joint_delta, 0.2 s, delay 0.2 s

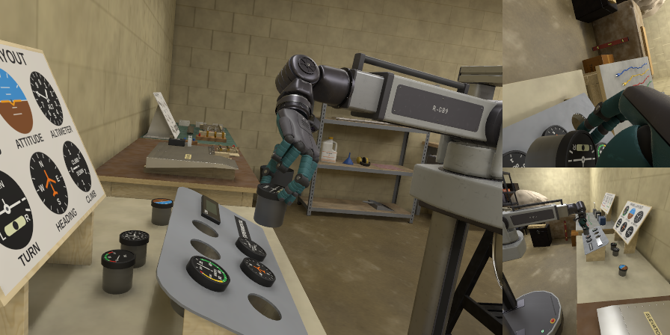R joints 7 95 52 37 -77 -112, 653 34 219, 47 -7 -88, -2 100 -9, 52, tips 16 12 123, 24 78 123, 6 79 123, -8 29 64, -17 31 57. Torso joints 669. Base. Camera 1009 572 368, -48 -86 -18, -88 47 11

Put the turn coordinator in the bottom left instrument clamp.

R394468529505557340485t502530492i497480497m500484496r499500499l500500501 B500500500
